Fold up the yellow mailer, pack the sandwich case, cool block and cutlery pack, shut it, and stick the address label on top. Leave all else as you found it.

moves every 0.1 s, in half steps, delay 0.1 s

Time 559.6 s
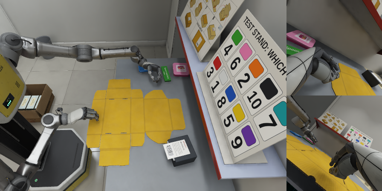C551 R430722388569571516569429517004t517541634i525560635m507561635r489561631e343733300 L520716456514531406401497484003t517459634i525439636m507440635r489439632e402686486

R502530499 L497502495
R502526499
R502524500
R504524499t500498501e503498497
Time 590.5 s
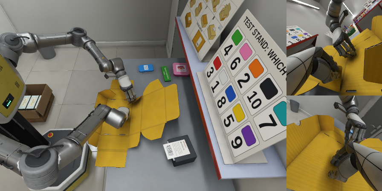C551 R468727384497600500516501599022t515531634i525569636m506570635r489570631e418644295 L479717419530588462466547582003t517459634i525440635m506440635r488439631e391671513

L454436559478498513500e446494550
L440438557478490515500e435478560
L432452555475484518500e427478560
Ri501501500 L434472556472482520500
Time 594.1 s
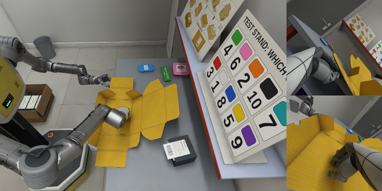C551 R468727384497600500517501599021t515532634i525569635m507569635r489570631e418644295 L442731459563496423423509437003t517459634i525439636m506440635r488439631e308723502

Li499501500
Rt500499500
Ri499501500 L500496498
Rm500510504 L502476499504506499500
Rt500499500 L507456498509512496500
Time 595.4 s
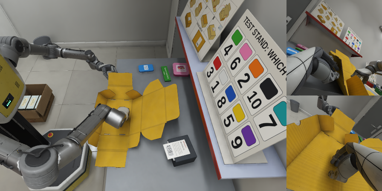C551 R468727385498600500516501599021t515532634i525569635m506569635r489570631e418644295 L447710455523522405411544489003t517459634i525441635m506440635r488439631e330707522

Rt500499501 L515470475527530474500i500498501
L515470473527530474500
L515472473528530472500
L514476470526528470500e566486492
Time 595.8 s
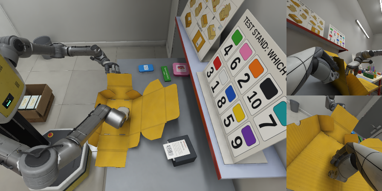C551 R468727384498600500517501599021t515532634i525569636m506569635r489570631e418644295 L449705451509536407421559516003t517459634i525440635m506440635r488439631e340706520

L514478470524526469500i501498501
Ri500502500 L516480469525526467500
L519484468523528467500
L520486468521528466500i500498500
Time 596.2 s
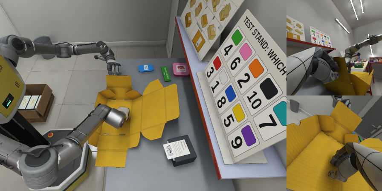C551 R468727384498600500517501599021t515532635i525569635m506569635r489570631e418644295 L452702445501552414443571542003t517459634i525440636m506440635r488439631e353704518

Rt500498500 L524490469519528466500
L528494470517530465500
L531496469515530467500
L531496467515530467500
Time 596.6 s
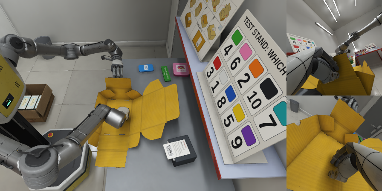C551 R468727385498600500516501599022t515532634i525570635m506569635r489570631e418644295 L457701439498563422474575561003t517459634i525440635m506440635r488439631e369701511

L526496461514526470500
Rm501511504 L518498453510520476500i499500500
L508502442506512485500i500501500m501499501e534492471
L502506435
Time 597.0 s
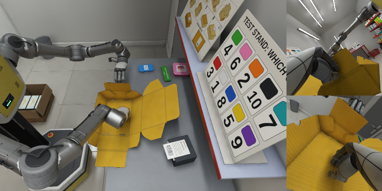C551 R468727385498600500517501599022t515532634i525570635m507569635r489570631e418644295 L462701430498569427500573569003t517459634i525439635m506440635r488439631e382698503

Ri499500501m501511505 L497512429
L496518433
L496514458
L498506483i500497501m499499500
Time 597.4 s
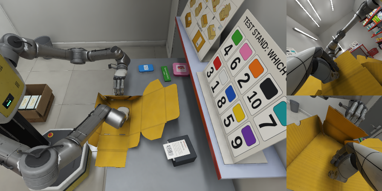C551 R468727384497600500516500599022t515531634i525570636m506569635r489570631e418644294 L462703417499569428502572569003t517460634i525440635m507440636r488439631e385700496

Li500499500
Lt500499500
Ri500500499
Li500501500
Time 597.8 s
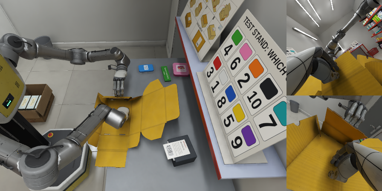C551 R468727385497600500517500599022t515531634i525570636m506569635r489570631e418644294 L462704416499570428502572570004t517460634i525439635m506440635r488439631e385700496

hold
hold
Ri500501500m501509504 L500500502
Rt501503500i500498500m500499501r500497500 L502488525t500503500i500496500m501496500r500497500
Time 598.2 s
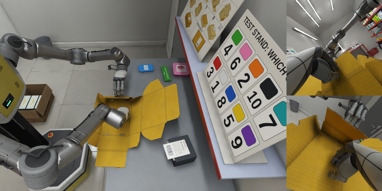C551 R468727384498600500517501599022t515531634i525569635m507569635r489570631e418644294 L462704416499569428502572569004t517460635i525440636m506440635r488439631e385700496

Rt501505500i500497500m500496500r500496500 L503478552t499507500i500491500m501493500r500493500
Rm500495500r500496500 L502476566501498502500t499508500i500488499m500492500r500492500
Rt501505500i500497500r500496500 L501480568i500489499
Rt501506500i500497501m500496501r500496500 L503486569499496504500i499492500m500497500e493480529
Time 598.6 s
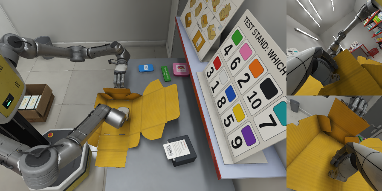C551 R468727384497600499516502599018t516533634i525567635m507566635r489566631e419643295 L462699427499570428500572570018t516466634i525431635m506432635r488431631e384698501

Ri500497501m500496501r500496500 L503494569499496506500e491480529
Rt501507499i500495500m500496500r500497500 L504502567500494506500t500501500i500501501
Rt501511497i500495498m500498499 L503510563502494507500i501504501
Rt503526492i499488496m500495498 L502518556504494507500i501505500
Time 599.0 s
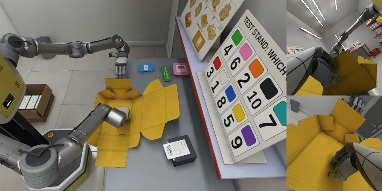C551 R468727384497600499516502599014t515533635i524564636m507562635r489561631e419643295 L463699443499569428495572569023t515468634i524426635m507431635r488430631e381694507

Rt505536485i498482492m500492496 L500522556506494508500
Rt504533486 L502522556507494506500
Rt502520490i498492496m500497499 L501518560505494505500
Rt501518492i498493497m499499500 L501500568503496503500
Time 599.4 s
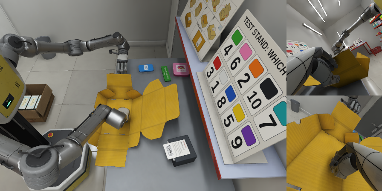C551 R468728384496600498516502599000t518548631i525556632m507556632r489561631e419644295 L463703455499572430488569571021t515468634i525430635m507430635r488430631e379693511

Rt501516493i498493498 L501478570
Rt501515494i499493498 L502446548502500500500e512458519
Rt501513495i499494499m500500501 L500422515e512458519
Rt499494503i501506503m501505503 L498424468
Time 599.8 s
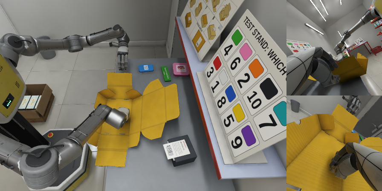C551 R468728384496600499516502599000t518547631i524555633m506555632r489561631e418644295 L464696467499573431486568572021t515468634i525430635m507430635r488430631e379687515

Rt499496502i500505502m501504502 L495442429502500500500
Rt500504499i500501500m500502501 L497460404510500501500
Rt500508497i500498499m500500501 L496474394521500499500
Rt500507498i500498500 L494486385536502497500e532470489
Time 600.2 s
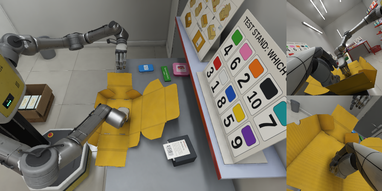C551 R468727384496600499516502599000t518546632i524557633m506557633r489561631e419644295 L463685452499577436486563576021t515468634i525430635m507430635r488430631e380684516

Rt500506498 L491498382547502493500e543456486
Rt500506499i500499500 L493504383553500493500
Rt500505499m500501501 L494512387553500495500
Rt500503499i500501500m500502501 L497538406542500496500
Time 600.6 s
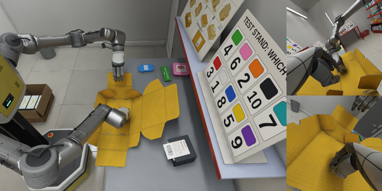C551 R468727384496600499516502599000t518546633i524557634m506556634r489561631e419644295 L461686427500596471489529595022t515468634i525430635m507430635r488430631e393673510

Rt500501500i500501501m500502501 L503558433527498499500
Rt499499500i500502501m500502501 L503544466513498499500
hold
L498502500
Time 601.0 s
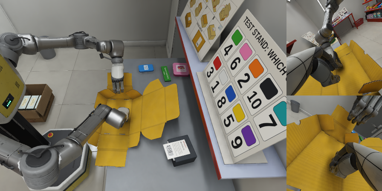C551 R468727384496600499516502599000t518546633i524557634m506557633r489561631e419644295 L462694418501599484489516598022t515468634i525430635m507430635r488430631e397673505

L498502500500500500500
Rt500502500i500501501 L501508496
Rt500502500 L504542483506500501500
Rt500502500 L507582471511498505500
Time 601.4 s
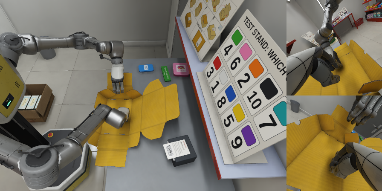C551 R468727384496600499516502599000t518546633i524556634m506557634r489561631e419644295 L462698417500599485488515598022t515468634i525430635m507430635r488430631e397675503

Rt500501500 L509600465513496505500
Rt499500500i500502500 L508600469514496503500
Rt499499501i500503501 L503588480516498502500
R495516497t499498501m500503501 L501572490518500501500
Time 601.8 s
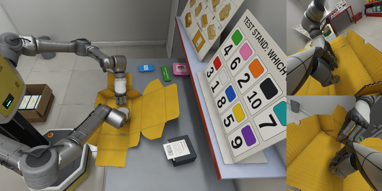C551 R468727384496600499516502599000t518546633i524557634m506557634r489561631e419644295 L464717412497600494486506599022t515468634i525430635m507430635r488430631e399680497

R495494495t499498501m500502501 L501550496512500501500
R494466490502502500500 L500534498506500500500
R494432476516506494500e478472449 L496526499
R490410458530510489500t499496501i501501501m500501501e459474417 L494520500
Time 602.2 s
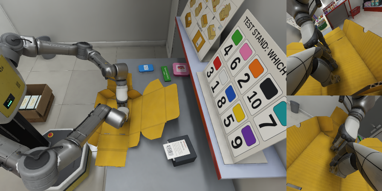C551 R468723383496600501517500598000t518544634i524559635m506559635r489561631e418642293 L464727411496600501486498599021t515469634i525431635m507431634r488430631e400683493

R491412446536512488500e445490406 L494522500
R497448462524508494500 Li500500501m500499501
R501504502498500501500t500499500 L502502500500500500500t500499500m500498501
hold
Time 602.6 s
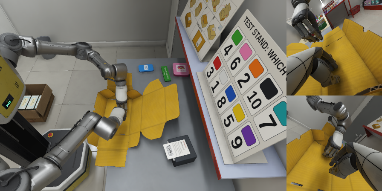C551 R466709375504598519523481595003t517541635i525560636m506560635r489561631e408637276 L464727411497600502486497599021t515470634i525432635m507432635r488430631e400684493

L501502504i500498501m500498501
R496496501 L495502503i500498501
hold
R496498499502500499500 Li500498500m500499501
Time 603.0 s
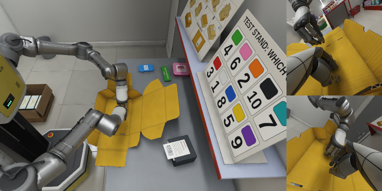C551 R467711377502599515522485596003t517541634i525560636m506560635r489561631e410637279 L465727411498600501486498599021t515468634i525431636m506430635r488430631e400684493

R497478487511502497500 L493512502500500502500
R496450466523508491500 L489522503499500504500
R496446441529512491500 L487524503
R501462424530512495500
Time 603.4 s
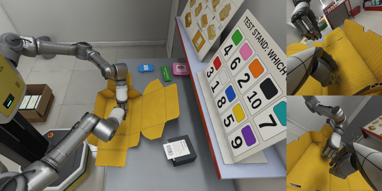C551 R467704373507596526525473593003t517541634i525560636m506560635r489561631e406637273 L465727411498600500486499599021t516468634i524431635m506430635r488430631e400684493

R510486412527512501500e440546437 Li501497500
R517506401521512505500 Lt500501500
R520514398519512507500 Li501497501
R518518397517512506500 Li500496501
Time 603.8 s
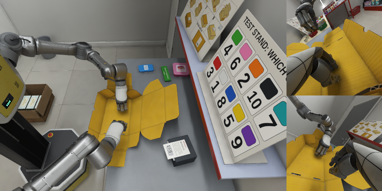C551 R469701353510590542533457584003t517541634i525560636m506560635r489561631e393645259 L464727411497600501486499599021t516468634i525431635m506431635r488430631e399684493

R527520408516512510500e473548485 Lt500497500i500499501m500499501
R540522423515510512500e499548506 Lt501492498i500502499m500501500
R565526446514506518500e530550535 Lt501490498i500503499
R586532470514502524500e569550571 Lt501490498
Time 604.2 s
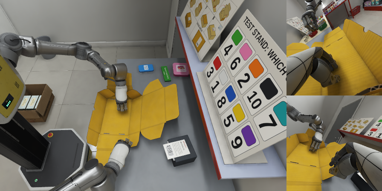C551 R476706335507585552543450575003t517541634i525560636m506560635r489561631e386656255 L464727411497600501486499599020t516468634i525431635m506431634r488430631e400684493

R592532486513500524500e586542594 Lt501490498i499503500m500502500
R585530491509500521500e585532606 Lt501490498
R570524491508502518500e581524611 Lt500491498
R540516498503502511500e551512577 L494522500500500502500t500492498
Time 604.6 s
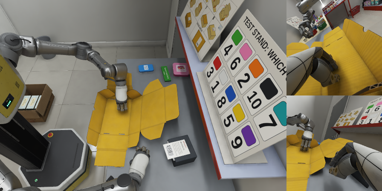C551 R494712331493579561551451570003t517541634i525560636m506560635r489561631e401666272 L464727411497600502486498599016t516466633i524434634m506433634r488430631e400684493

Lt500495499i500499500m500499501
Lt500497500
Lt500498500i501498501
Lt500499500i501497501m500498501
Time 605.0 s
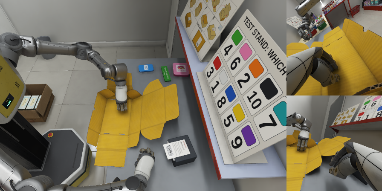C551 R497713330491579561553452569003t517541634i525560636m506560635r489561631e407667281 L464727411497600502487498599015t516466634i524434634m506433634r488430631e400684493

hold
R501498504 Lt499500500
R503498505
R501500504 Lt500499500
Lt500497500i500498501m500499501
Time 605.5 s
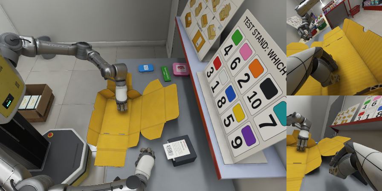C551 R498713331491579561553452570003t517541634i525560636m506560635r489561631e407667282 L464727411497600502486498599016t516466633i524434634m506433634r488430631e400684493

Lt500496500
hold
R499506506 Lt500497500
R493532519 Lt500499500m500498501
R490552531 Li501497501
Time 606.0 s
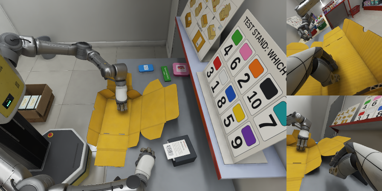C551 R498714331491579561553452570003t517541634i525560636m506560635r489561631e408667282 L464727411497600502487497599015t516466634i524434634m506433634r488430631e400684493

R488552538 Lt499500500
R487540542
R487524544 Lt500501500
R483508543499502498500
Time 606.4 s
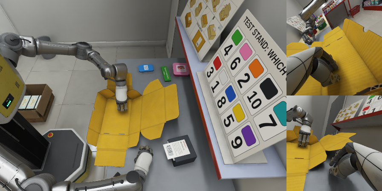C551 R496724339491579561553452570003t517541634i525560636m506560635r489561631e407674284 L464727411497600502486498599016t516466634i524435634m506433634r488430631e400684493

R467486531498502493500e472498456
R450472518497500489500e459486434 L493522502t500498500i500497501
R440470516496496484500 Lt500495500i500499501m500499501
R437474519494492482500i500500499
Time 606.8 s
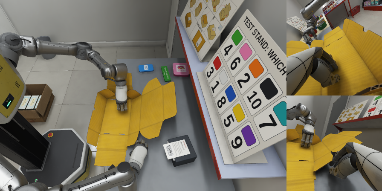C551 R489723345495580559552451570003t517541634i525560636m506560635r489561631e400674275 L464727411497600502486498599016t516466633i524435634m506434634r488430631e400684493

R440478524493490478500
R443482531493488478500 Lt500497500i500498501m500498501
R450484541493488478500i500502500 Lt500499500
R463484550493490478500i500502501e496484491 Li501497501
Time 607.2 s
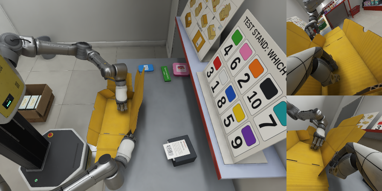C551 R477718350505583555539448576003t517541634i525559635m506560635r489561631e392671264 L464727411497600502487498599015t516466634i524435634m506433634r488430631e400684493

R475486560493500480500i500502501 Lt499500500
R484486562492508482500i500502501
R492494549493510486500 Lt500501500
R499500535494510490500i501500500m501503501 Lm500497501
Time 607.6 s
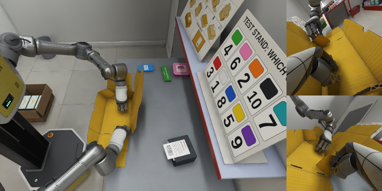C551 R471716361517585550530447579003t517541634i525561635m506558635r489561631e392665262 L464727411497600502486498599015t516466634i524435634m506433634r488430631e400684493

R501502527495510495500i500499500
R499502537495508495500
R499502537495508495500
R504508534491512494500m500502500 Lt500499500m501498501
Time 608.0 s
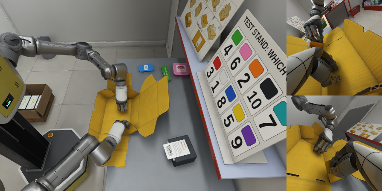C551 R471716368525585546533448579003t517541634i525560636m507560635r489561631e399650266 L464727411497600502486498599016t516467633i524435634m506433634r488430631e400684493

R512516536487518495500
R519524540481522495500 Lt500498500i500497501
R522532545479524495500 Lt500498500m500498501
R519528538481520495500m500501501 Lt500498500
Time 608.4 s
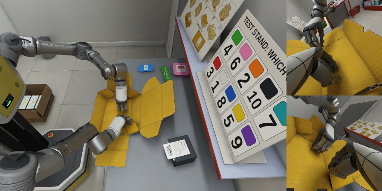C551 R474719376533587536540452578004t517541634i525560636m507561635r489561631e414624287 L464727411497600501486498599016t516466633i524435634m507433634r488430631e400684493

R510516519m500500501
Rm500499500
hold
hold
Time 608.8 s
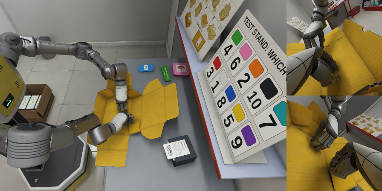C551 R477723380538589526546457578004t517541634i525560636m507561636r489561631e419619303 L464727411497600501487498599016t516466633i524435634m506433634r488430631e400684493

hold
hold
R498502501
Lt500499500
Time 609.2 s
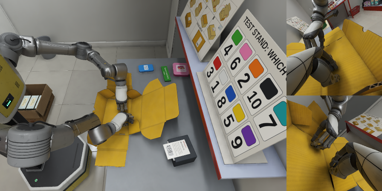C551 R477723380538589526546458578004t517541634i525560636m507561635r489561631e419618303 L464727411497600501487498599016t516466633i524435634m506433634r488430631e400684493

R500502500
R500502500r500500501
hold
hold
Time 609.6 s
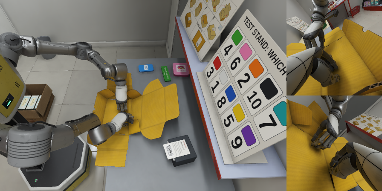C551 R476723380538589526546458578004t517541634i525560636m507561635r489561631e419619303 L464727411497600501487498599016t516466633i524435634m506433634r488430631e400684493

R501496496502498500500
R506470468511486505500
R507442440521474507500r500501500
R490434425519476507500 Lt500499500
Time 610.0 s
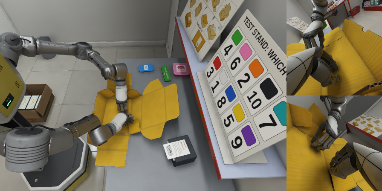C551 R477719377534588533542455579003t517541634i525560636m507560635r489560632e413624286 L464727411497600501487499599016t516465633i524434634m506432634r488430631e400684493

R468438430513482505500 Lt500498500i500499501m500499501
R446440445511486507500
R433442448506488508500
R424456444503488503500 Lt500499500i501497501
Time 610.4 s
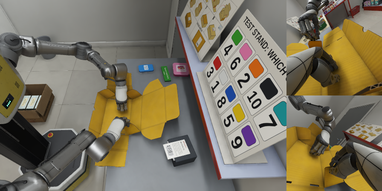C551 R470707365525586544534450580003t517541634i525560635m507560635r489561632e398638264 L464727411497600501487498599016t516466633i524435634m506433634r488430631e400684493

R420474443502486499500
R421496439500484492500
R420510432497482487500e415532454 Lt500500501
R421518428495482486500e414520458 Li501496501
